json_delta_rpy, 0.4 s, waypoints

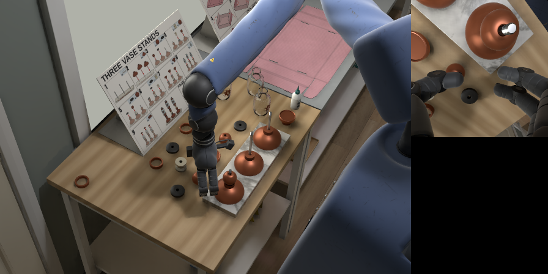R 587 -24 69, -3 -1 -100, -84 55 2, 48, tips 0 -36 159, 15 36 160, -15 34 160. Base. Camera -178 660 1399, 50 -45 -74, -66 -75 1

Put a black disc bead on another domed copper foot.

{"arm": {"position": {"x": 64.2, "y": 60.6, "z": -38.9}, "rotation": {"roll": 1.1, "pitch": -0.9, "yaw": 11.1}, "thumb": {"thumb_x": 0.0, "thumb_y": 0.1, "thumb_z": -0.4}, "index": {"index_x": 0.0, "index_y": -1.0, "index_z": 0.0}, "middle": {"middle_x": 0.0, "middle_y": 0.6, "middle_z": -0.1}}}
